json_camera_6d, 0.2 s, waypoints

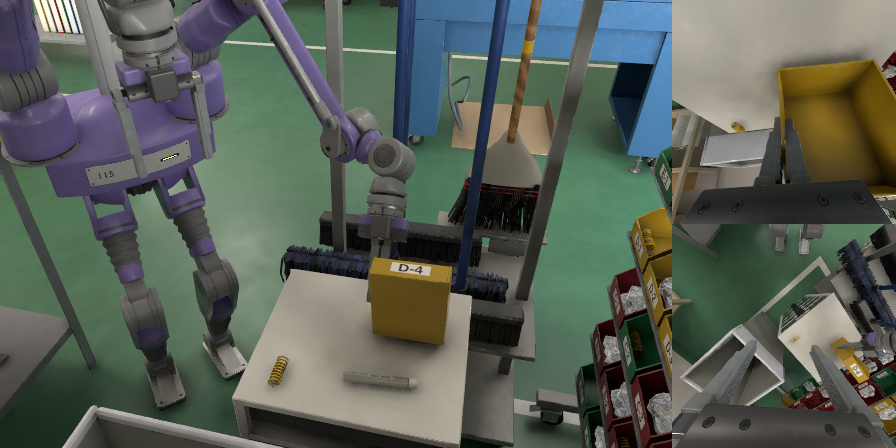R -219 -89 752, 2 80 60, 86 -33 40, 80. L 67 124 954, -13 99 -8, 96 11 -24, 3. Camera 751, -2 -80 -60
{"right": {"position": [-0.219, -0.089, 0.752], "rotation": [-0.514, -0.506, 0.693, 0.858, -0.326, 0.398], "gripper": 0.080}, "left": {"position": [0.067, 0.124, 0.954], "rotation": [0.230, 0.107, 0.967, 0.964, 0.108, -0.242], "gripper": 0.003}}

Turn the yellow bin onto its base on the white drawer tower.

{"right": {"position": [-0.219, -0.089, 0.752], "rotation": [-0.514, -0.506, 0.693, 0.858, -0.326, 0.398], "gripper": 0.080}, "left": {"position": [0.069, 0.112, 0.952], "rotation": [0.352, 0.019, 0.936, 0.931, 0.095, -0.352], "gripper": 0.000}}
